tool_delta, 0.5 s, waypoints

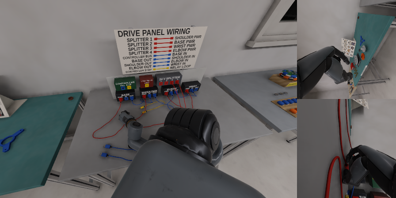R -146 590 431, 13 63 77, -93 -20 32, 11, tips 17 27 107, 26 66 108, 6 44 74, -13 40 67. L -597 311 -205, -77 64 -5, 21 19 -96, 15, tips 17 -24 123, 25 -69 125, 6 -44 75, -13 -40 66. Base. Head -62 44. Camera 597, 0 70 72, 100 0 0

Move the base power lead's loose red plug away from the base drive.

R501500501500500500493t500505500i499494500m500500500r500500500 L500500500500500500501t500500500i500500500m500500499r500500500
